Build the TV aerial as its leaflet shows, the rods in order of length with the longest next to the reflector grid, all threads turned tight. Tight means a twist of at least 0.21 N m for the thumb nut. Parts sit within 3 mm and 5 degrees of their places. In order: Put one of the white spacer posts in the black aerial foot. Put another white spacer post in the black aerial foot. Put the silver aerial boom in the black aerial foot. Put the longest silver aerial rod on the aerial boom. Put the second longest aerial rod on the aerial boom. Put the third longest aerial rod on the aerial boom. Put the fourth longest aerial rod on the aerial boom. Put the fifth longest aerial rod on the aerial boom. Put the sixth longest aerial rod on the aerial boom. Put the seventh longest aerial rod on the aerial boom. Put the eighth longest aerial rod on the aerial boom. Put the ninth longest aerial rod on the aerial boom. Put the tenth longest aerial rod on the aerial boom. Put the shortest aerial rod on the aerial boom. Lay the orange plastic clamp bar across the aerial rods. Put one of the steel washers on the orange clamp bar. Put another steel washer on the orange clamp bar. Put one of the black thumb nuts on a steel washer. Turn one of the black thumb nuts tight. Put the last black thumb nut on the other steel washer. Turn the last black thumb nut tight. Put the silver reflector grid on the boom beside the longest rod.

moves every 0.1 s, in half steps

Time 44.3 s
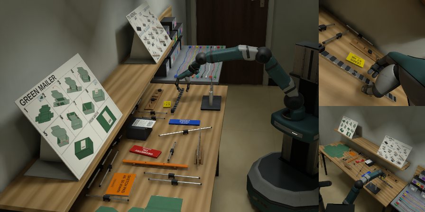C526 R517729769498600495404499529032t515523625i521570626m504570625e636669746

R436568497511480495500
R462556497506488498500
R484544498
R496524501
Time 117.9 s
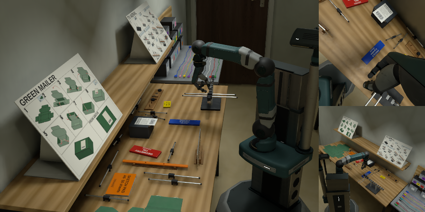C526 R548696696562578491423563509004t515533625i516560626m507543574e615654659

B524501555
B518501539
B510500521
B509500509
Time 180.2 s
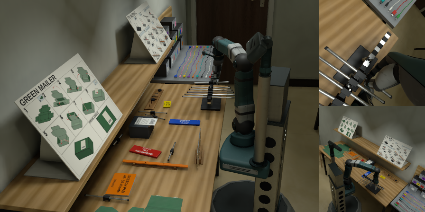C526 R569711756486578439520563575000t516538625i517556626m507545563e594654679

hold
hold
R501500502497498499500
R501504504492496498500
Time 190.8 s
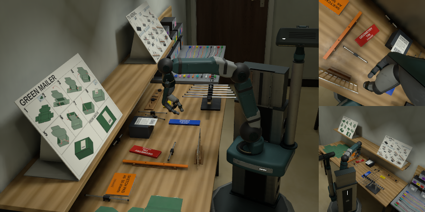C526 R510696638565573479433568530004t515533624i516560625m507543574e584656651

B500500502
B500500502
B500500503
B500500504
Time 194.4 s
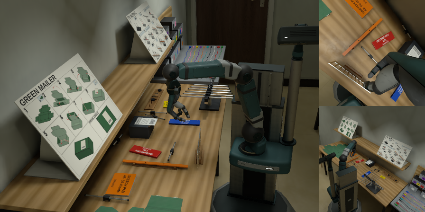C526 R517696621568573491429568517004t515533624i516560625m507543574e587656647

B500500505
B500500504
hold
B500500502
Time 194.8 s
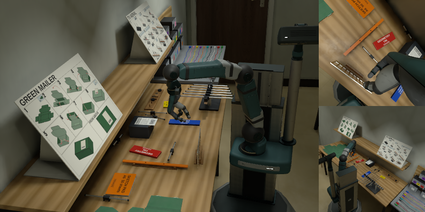C526 R517696620568573492429568516004t515533624i516560625m507543574e587656647

B500500502
hold
hold
B500500505
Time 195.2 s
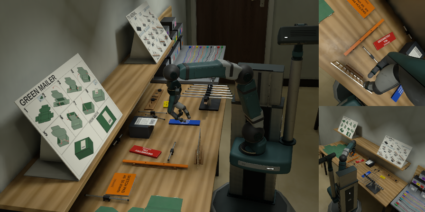C526 R518696619568573492429568516004t515533624i516560625m507543574e587656647

B500500519
R502500499 B500500537
B500500548
B500500546
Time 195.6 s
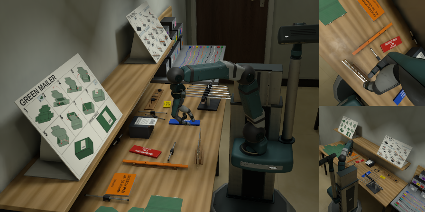C526 R523696610568573499427568509004t515533624i516560625m507543574e589656645

B500500532
B501500513
R498500501 B506500501
B514500498
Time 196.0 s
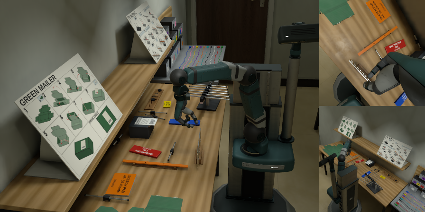C526 R525696605568573502427568506004t515533624i516560625m507543574e590656643

B524500499
B533500499
B541500500
B548500500
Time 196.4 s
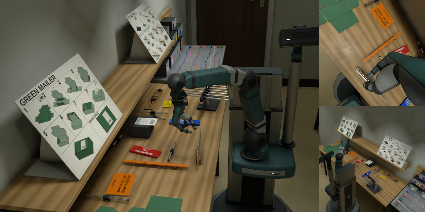C526 R522696591568573502427568506004t515533624i516560625m507543574e588656631

B555500500
B561500500
B566500500
B570500500
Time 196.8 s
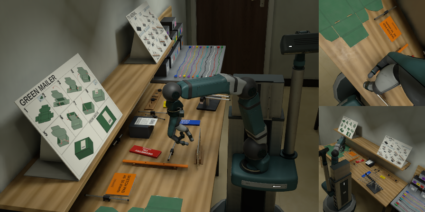C526 R517696566568573502427568506004t515533624i516560625m507543574e583656607

B572500500
B574500501
B575500501
B574500500
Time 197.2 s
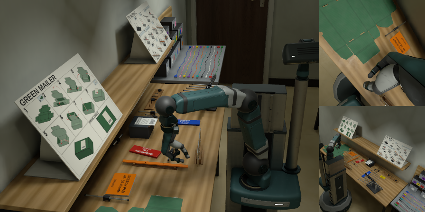C526 R511696536568573502427568506004t515533624i516560625m507543574e577656577

B572500500
B569500500
B565500500
B560500500
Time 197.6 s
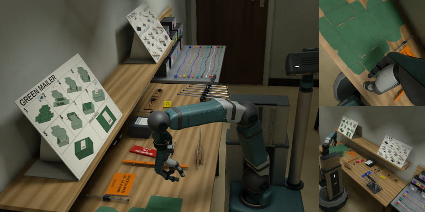C526 R505696509568573502427568506004t515533624i516560625m507543574e571656549

B554500500
B548500500
B540500500
B532500500
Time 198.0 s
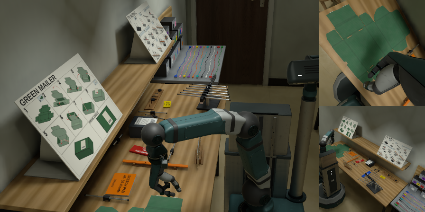C526 R502696490568573502427568506004t515533624i516560625m507543574e567656529

B523500500
B515500500
R499498503500502500500 B506500499
B501500490
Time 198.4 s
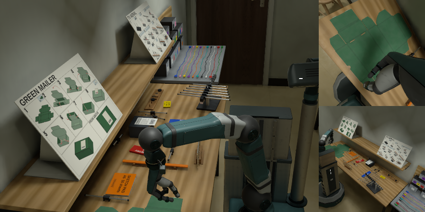C526 R500696485568573501427568506004t515533624i516560625m507543574e566656522

R501500502 B499500474
R500500500 B500500456
R498500501 B500500442
B500500433
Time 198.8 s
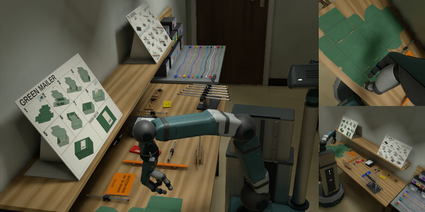C526 R493696497568573492429568516004t515533624i516560625m507543574e564656525

B500500428
B500500429
B500500436
B500500447
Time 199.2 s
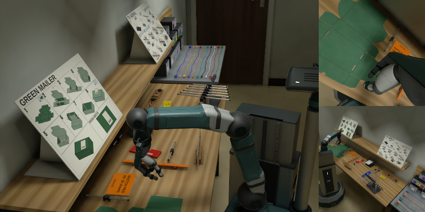C526 R486696516565573479433568529004t515533624i516560625m507543574e560656529

B500500462
B500500479
hold
R501500497
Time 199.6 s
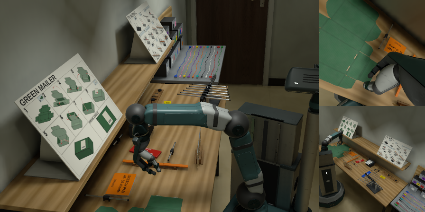C526 R485696521564573476435568533004t515533624i516560625m507543574e559656531

hold
hold
hold
R489512498499484506500
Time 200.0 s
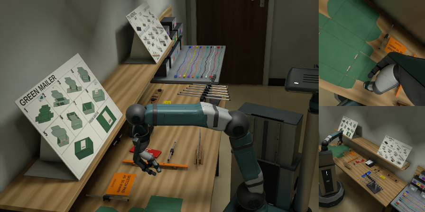C526 R484696521564573476434568532004t515533624i516560625m507543574e559656531

R477528494497468514500
R467542491496450519500
R462548490498440526500
R456554488499432527500
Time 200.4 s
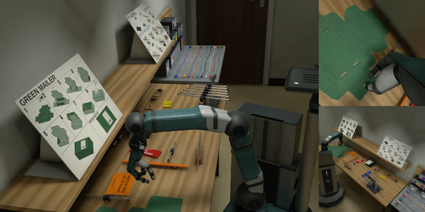C526 R477706520558582497418558503004t515533624i516560625m507543574e559656531

R455556487502430528500
R456556488506430527500
R456556488508430526500
R457558490511430527500
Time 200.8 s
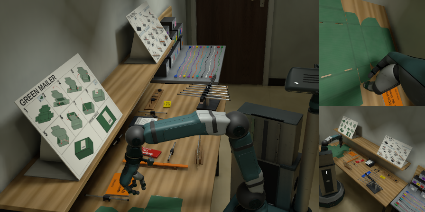C526 R467718519536590525418543463004t515533624i516560625m507543574e559656530

R454560492512430525500
R450560497516430523500
R442562500519430521500
R431564508523430516500
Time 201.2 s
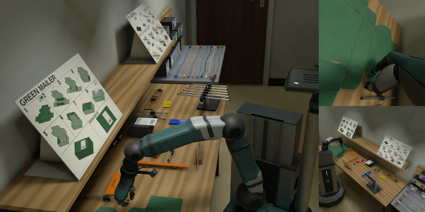C526 R455730519504589546439539431004t515533624i516560625m507543574e555657529

R420564520524432508500
R410554534523446494500
R407540545518460483500
R415524550512476475500
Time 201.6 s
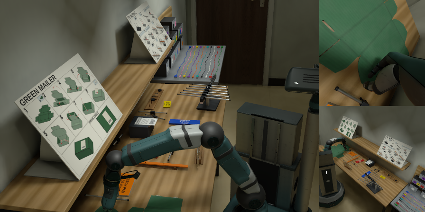C526 R436740527491582557469552420004t515533624i516560625m507543574e536664528

R428512551507488471500
R440502550504498473500
R446496548502502474500
R457492543502504477500
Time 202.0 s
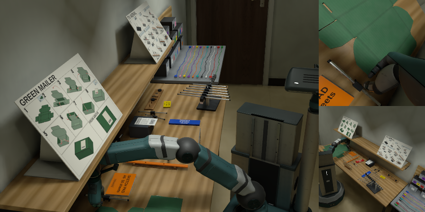C526 R424740536506580559482559421004t515533624i516560625m507543574e514681530

R466494535499504481500
R483496521501504490500
hold
R501496502500500500500
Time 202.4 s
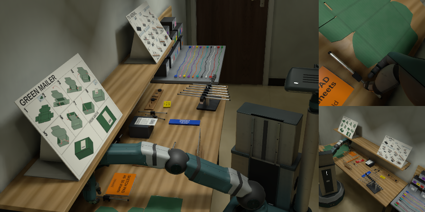C526 R421740540512580559484560422004t515533624i516560625m507543574e504695532

hold
hold
R502508506500502500500
R503518512
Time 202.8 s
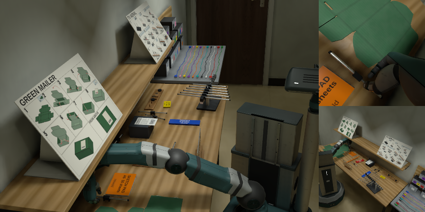C526 R421741541512580559484560422004t515533624i516560625m507543574e504695532

R504522517500502500500
R504518514500502500500
hold
R501504502
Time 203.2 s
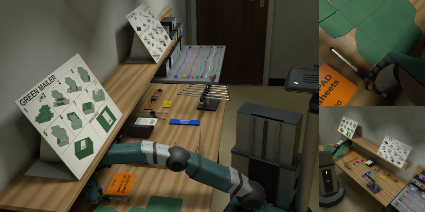C526 R422744543513580559483560422004t515533624i516560625m507543574e505693534

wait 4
R498500501
hold
hold
hold
Rt500504500i500497500
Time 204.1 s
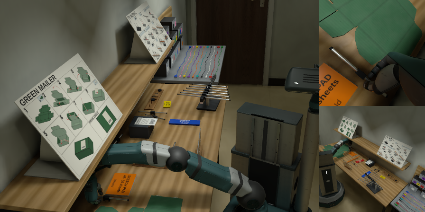C526 R422744543513580559483560422004t515533624i516560625m507543574e505693534

hold
Rt500504500i500496500
Rt500504500i500496500
Rt500502500i500496500
